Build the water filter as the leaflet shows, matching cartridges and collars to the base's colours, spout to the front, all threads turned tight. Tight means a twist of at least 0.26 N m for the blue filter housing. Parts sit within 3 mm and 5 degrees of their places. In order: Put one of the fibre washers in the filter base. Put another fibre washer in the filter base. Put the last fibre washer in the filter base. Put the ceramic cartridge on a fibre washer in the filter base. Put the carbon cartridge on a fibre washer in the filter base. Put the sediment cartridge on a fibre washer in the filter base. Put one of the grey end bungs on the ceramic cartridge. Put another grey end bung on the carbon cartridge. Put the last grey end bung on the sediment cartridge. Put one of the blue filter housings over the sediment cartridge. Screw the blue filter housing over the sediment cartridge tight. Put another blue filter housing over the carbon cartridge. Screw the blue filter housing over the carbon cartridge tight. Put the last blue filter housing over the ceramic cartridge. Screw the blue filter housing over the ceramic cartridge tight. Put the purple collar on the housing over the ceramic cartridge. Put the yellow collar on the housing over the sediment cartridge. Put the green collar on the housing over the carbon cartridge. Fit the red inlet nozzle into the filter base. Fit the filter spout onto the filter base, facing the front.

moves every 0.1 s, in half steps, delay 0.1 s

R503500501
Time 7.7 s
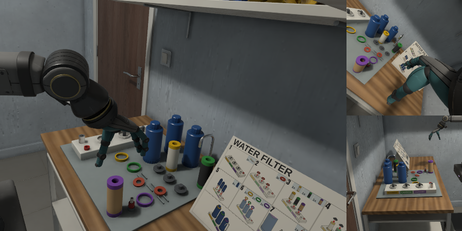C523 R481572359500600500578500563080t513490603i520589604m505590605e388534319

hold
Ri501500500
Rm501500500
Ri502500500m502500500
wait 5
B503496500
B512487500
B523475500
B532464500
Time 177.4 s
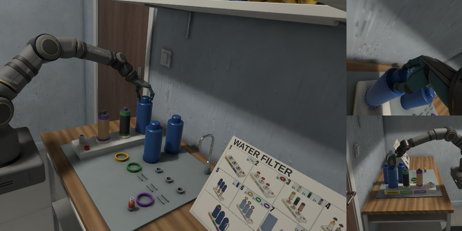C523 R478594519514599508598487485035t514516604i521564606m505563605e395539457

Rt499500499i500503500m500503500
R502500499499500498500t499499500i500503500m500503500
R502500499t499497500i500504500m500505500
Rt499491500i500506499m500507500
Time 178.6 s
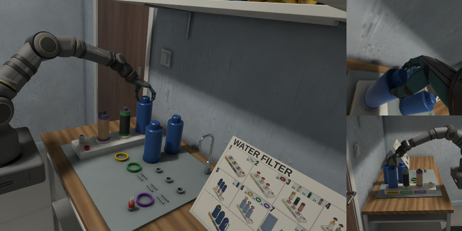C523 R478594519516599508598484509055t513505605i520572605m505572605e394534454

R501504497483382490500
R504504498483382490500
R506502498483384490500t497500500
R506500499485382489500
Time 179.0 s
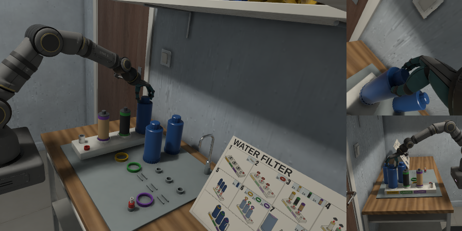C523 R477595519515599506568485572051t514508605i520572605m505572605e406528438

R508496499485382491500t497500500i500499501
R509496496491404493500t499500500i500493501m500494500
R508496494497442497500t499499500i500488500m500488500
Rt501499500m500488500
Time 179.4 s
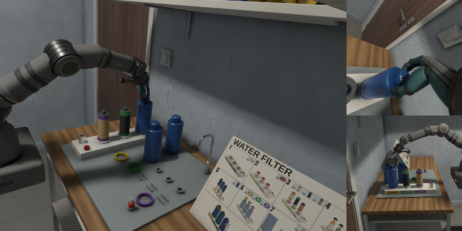C523 R478595519516598506507492599050t512508605i520570606m505571605e424539428

Rt501501500i500500499m500497500
Rt501510499i500497499m500499498
R500500496500500500500t501522497i499491498m500493497
Rt502532492i498484497m500487495
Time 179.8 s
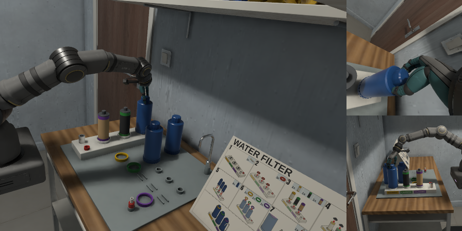C523 R478595519516598508497492600043t513509605i520565605m505565606e426542428

Rt502527492m500486495
Rt503530490i498480495m500482494
Ri498479495
R500498500503524503500
R500500500509564505500
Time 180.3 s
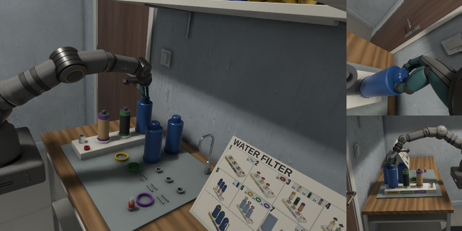C523 R478595519516598508497492600034t513517604i520563605m505564605e426542428

R499502498515598509500
R499504498519612509500
R501504497519614509500
R503502497521614508500
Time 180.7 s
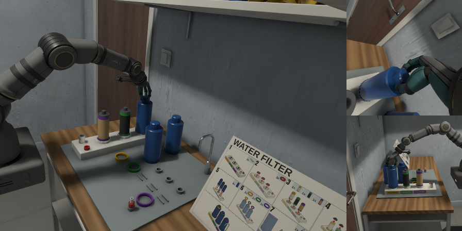C523 R478595519515599506542488590034t509517604i521562605m505564605e416532431

R503502497521614508500t509530490i497481495m499481494
R505502496522618506500
R505500496521620504500
R504500498519622505500
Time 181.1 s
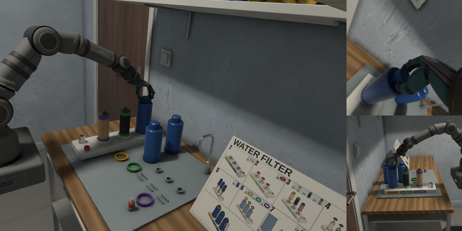C523 R477595519513599507589485543034t511518604i521564606m505564606e398530447

R502500499517608504500t503518495i498487497m500489496
R502500499512570502500t498504500i500498500m500499500
R501500497506532498500t497501500i500501500m500502501
Rt498500500i500503500m500503501
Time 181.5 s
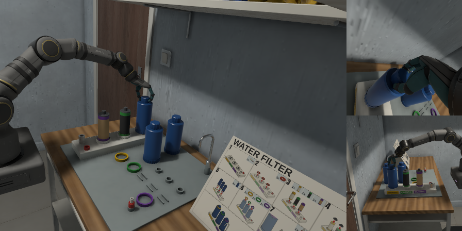C523 R478595519514599508597487480035t514515604i521563606m504563605e394541459

R501500497501502497500t499500499i500503500m500503500
Rt499499500i500503500m500504500
Rt499493500i500506500m500507500
Rt499491500m501507499
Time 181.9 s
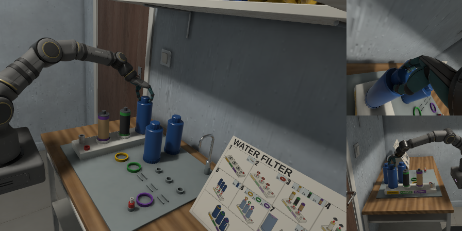C523 R478595519516598508596486476040t513514604i521567606m504567606e394542459

Rt500490500i499504499m501503499
Ri499501499
R500502500497484499500t501493500
R500502500492448497500
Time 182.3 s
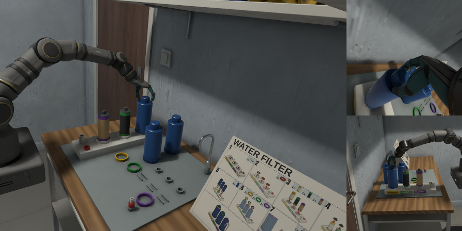C523 R478594519516598508596486476052t512507604i520572605m505572605e394542459

R500502500484412494500
R499500498481388491500t499499500
R501502497481380491500
R501502497483380490500t499503500
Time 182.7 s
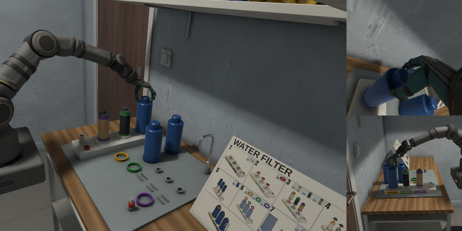C523 R478595519515599507597484518057t514502604i520572605m505572605e394533453

R503500497483382490500
R504496498485384489500t498505500
R506494499485384489500
R506490499485382491500t497505500
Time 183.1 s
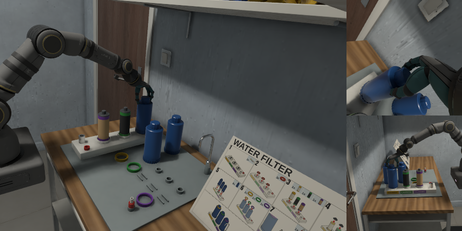C523 R477596519515599506561486578056t514503604i520572605m505572605e408529437

R508490499488388492500t497506501
R509492496493422494500t497507501
hold
Rt501500500
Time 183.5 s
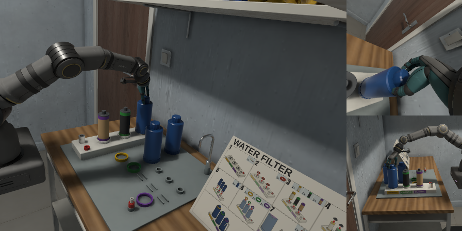C523 R478595519516598507502493600051t511508605i520572605m505572605e425540428

Rt501501499i500496500m500497500
Rt502506499i500491500m500491500
Rt501511500i500488500m500488500
R500498500t501511500i500488500m500488500
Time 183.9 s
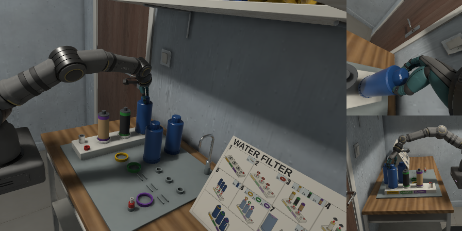C523 R478595519516598508497492600045t512510604i520568605m505569605e426542428

R499498498500498500500t501505500i500498500m500499500
Rt502517496i499493498m500494497
Rt503529491i498487497m500488495
Rt503530490i498484497m500486495
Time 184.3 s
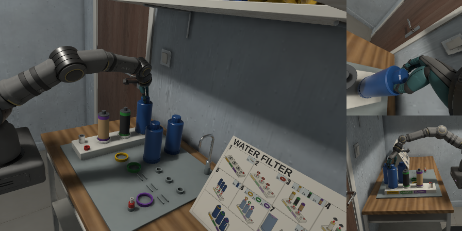C523 R478595519516598508497492600036t513516605i520565606m505565606e426542428

R500498500503510501500t503531488i498480495m500482494
R498500501506544504500
R498500501511582506500
R497502499515608509500t505532488
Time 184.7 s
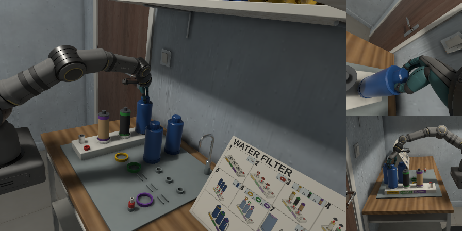C523 R478595519516598508504491600034t512517604i520564605m506564605e425540428

R499502498519614509500
R501502497521614508500
R504502498521612508500
R504502498521616508500t511531489m498480493e403514594
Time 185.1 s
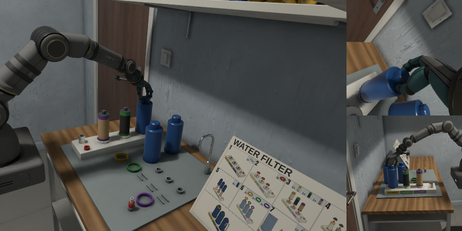C523 R477595519515599506563486576034t508518603i521564605m506565605e408529437

R506500498522620506500
R506500498521622504500
R504500498520620502500t507526492i498483496m499484495
R502500499515590500500t500512498i499493499m500494499
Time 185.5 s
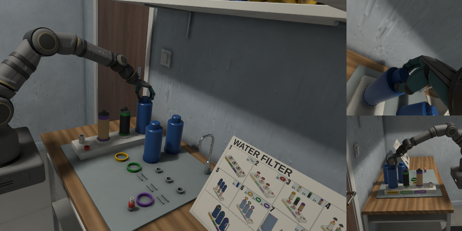C523 R478595519513599507598486517034t514517604i520564606m505563605e395533452

R502500499508552499500t496501500i501501500m501502501
R502500499t496500499i501502500m501503500
Rt497500499i500502500m501503500
Rt498500499i500502500m500503500
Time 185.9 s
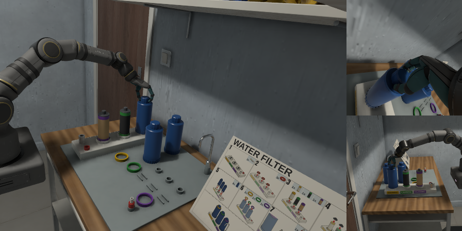C523 R478595519515599508596487477038t512515604i521566606m505565606e394542459

Rt499497500i500504500m500505500
Rt500491501i500507500m500507500
Rt501490501i499504500m500504500
Rt502490501
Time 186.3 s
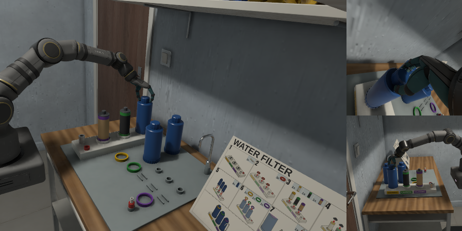C523 R478595519516598508596486476045t511513604i521570606m505570605e394542459

R500502500500496500500t502491500
R500502500495468498500
R500502500489428494500t502494500
R500500500483396492500t501498500
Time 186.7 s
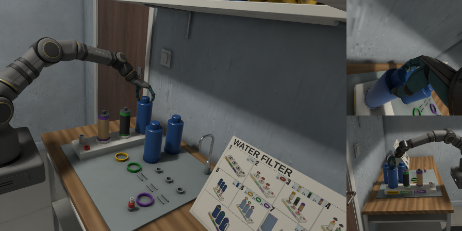C523 R478595519516598508597486481054t513505605i520572606m505572605e394541459

R499502498483382490500
R501502497483382490500t498502500
R501500497483386490500t498503500
R504498498483388490500t497505500
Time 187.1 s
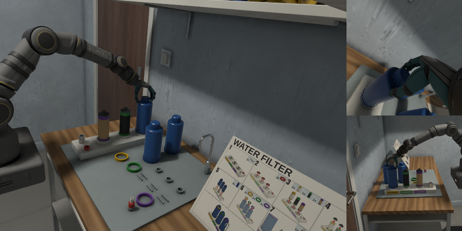C523 R477596519515599507588483544058t515502604i520572606m505572605e397530447

R504496498483386490500t497505500
R506494499485384491500t496506500
R508490499485380491500
R510490498491400493500t496507500
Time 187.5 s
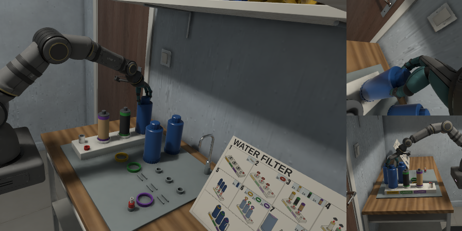C523 R477596519516599505541489591056t514503604i520572606m505572605e416532432

R509492496496438495500t497507500
Rt500503500
R501498497t502499500
Rt502505500i500495500m500494500
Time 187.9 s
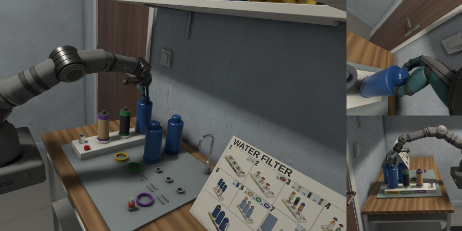C523 R478595519516598508498493600050t511510604i520572606m505572605e426542428

Rt501510500i500490500m500489500
Rt501512500i500489500m500488500
Rt500498500i500489500m500492500
Rt501505499i500497499m500497498
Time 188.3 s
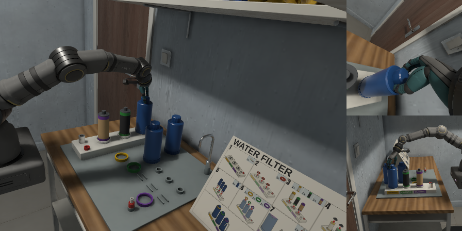C523 R478595519516598508497492600037t512515605i520565606m505565606e426542428

Rt502519495i499492498m500492496
Rt503533489i498487496m500487494
Ri498485496m499486495
Rt504532489i498482496m499482495
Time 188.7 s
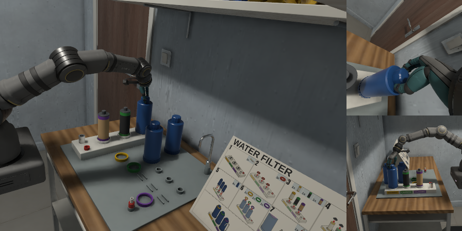C523 R478595519516598508497492600035t512517604i520564605m505564605e426542428

hold
Rt504531489
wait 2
R500500500506538504500
R498500501511578506500
R497502499517608508500
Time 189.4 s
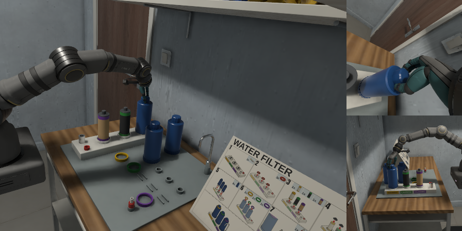C523 R478595519516598508501492600034t512517604i520564605m505563605e426541428

R499504498519616509500
R501504497522614510500
R504504498521614508500
R506502498521614508500t510530489i498481495m500480492
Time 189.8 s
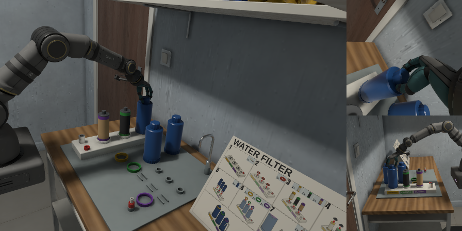C523 R477595519515599506562486577034t508518604i520564606m505565606e409529437

R506502498520618507500e419536591
R506500499521622504500
R504500500520622502500t506527491i497482495m499483494
R501500502515594500500t501514498i499492499m499493499
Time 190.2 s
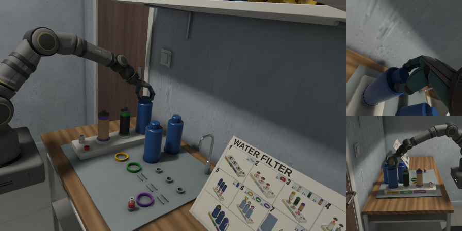C523 R478595519513599507597486519034t513517604i521564606m506564605e395533452

R500500500508554499500t498501500i500501500m500502501
R500500500504520498500t498501500i501502500m500503501
Rt499500499i500503500m501503500
Ri500503500m500503500
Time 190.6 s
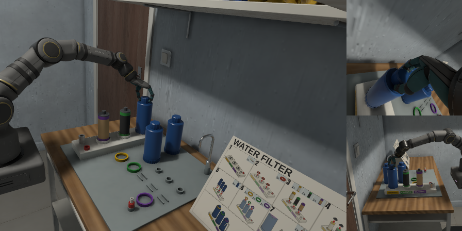C523 R478595519515599508596487477038t511515604i521565606m506565606e394542459

Rt500498500i500504500m500504500
Rt501491501i500507500m500507500
Rt502490501i499504500m500505500
Rt502490500m500502499
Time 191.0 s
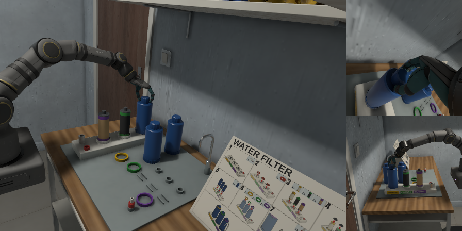C523 R478595519516598508596486477044t511513604i521570606m506570606e394542459

Rt502491500
R502502499495472498500
R502502499489432494500t501497500
R501500497483398492500t500501500
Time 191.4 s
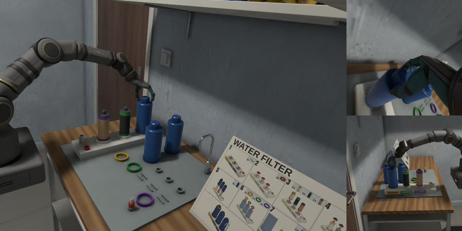C523 R478595519516598508597486480055t513504604i520572606m506572605e394541459

R500502496481384491500
R501502497481382491500t498503500
R503502497483386490500
R504500498483386490500t497504500
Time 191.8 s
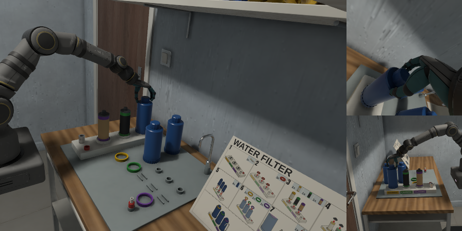C523 R477596519515599507589484542056t515503604i520572606m506572605e397530448

R506498498485386489500t496505500
R506496499485384491500t496505500
R508492499485382491500t496506500
R510492498491398493500t498502500i500497499m499495500
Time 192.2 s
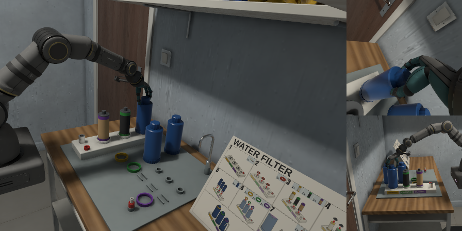C523 R477596519516599505542488590055t514504604i520572606m506572605e415532432

R509494496496434495500t499501500i500491499m499490500
Rt501499500i500489499m500488500
R501498497500492500500i500488500m500489500
R501498497t501509500i500499500m500499499
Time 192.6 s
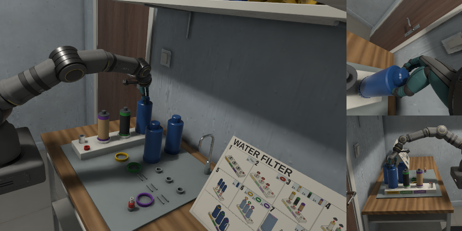C523 R478595519516598508498492600046t512506604i520565605m505565605e426542428

Rt501521498i499495499m500495497
Rt502532493i499490497m500489495
Rt502533492i498485497m500485495
R499498498503518501500t503530490i498483496m500483494
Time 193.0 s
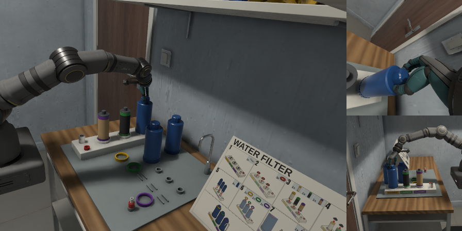C523 R478595519516598508497493600036t513516604i520564605m505564605e426542428

R498500501509556505500i498481495m499481494
R498502501514590507500
R499502498517608510500t504530490i498482496
R501504497519610509500
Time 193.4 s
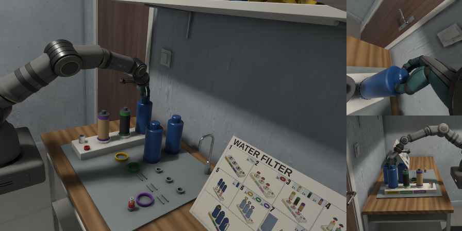C523 R478595519516599507523490597034t510516604i520563605m504563605e421536429

R503504497521610508500
R504504498520612507500t509530490m500480493
R506502498520616507500
R506502498522620506500t509528491i497480495e428542590
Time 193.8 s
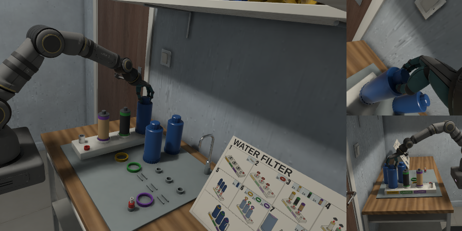C523 R477595519514599506577485562034t509518603i521564606m504565606e403529442

R506502498521622504500
R504502498520616502500t505522494i498485496m500485495
R502500499513582501500t499509498i500495499m500496499
Rt497501500i501502500m500503501
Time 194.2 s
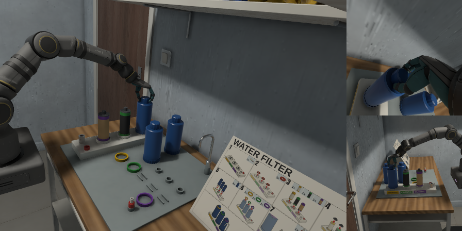C523 R478595519514599508599487496034t514516604i520563606m504562605e394537456

R500502500501514497500t497501500i500503500m500504501
Rt499500499i500503500m500503500
R502502499t499500500i500503500m500503500
Rt499494500i500505500m500506500
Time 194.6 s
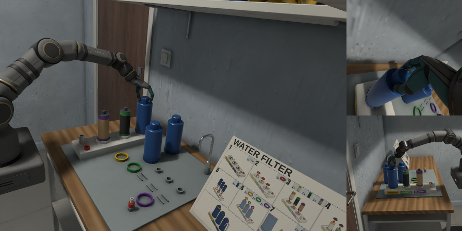C523 R478595519516598508596486477039t512514604i521566606m504565606e394542460

Rt500490501i500506500m501507500
Rt501490501i499504500m501504500
Rt501490500m501502499
Rt501491500
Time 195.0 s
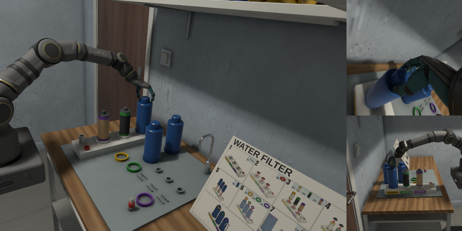C523 R478595519516598508596486476049t512510604i521572606m505572606e394542460

hold
R498504501500494500500t501493500
R500504500495460498500
R500504500487422495500
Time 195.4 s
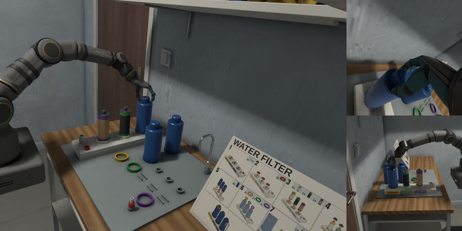C523 R478595519516598508597486478053t513506604i520572606m505572605e394542459

R499504498483392492500
R499504498481382491500t498498500
R498506496481382491500
R499506498482384488500t496498500
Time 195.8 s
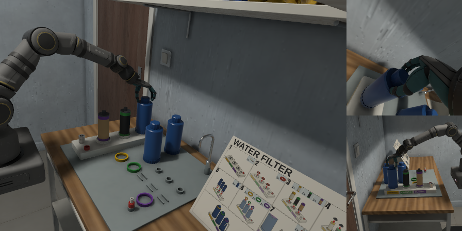C523 R478595519515599508591484538054t516505605i520572606m505572605e395532450

R501508497483386490500t495497499
R504506498485388489500
R506504498485386489500t496496500
R508500499487382490500t497497500i500501499
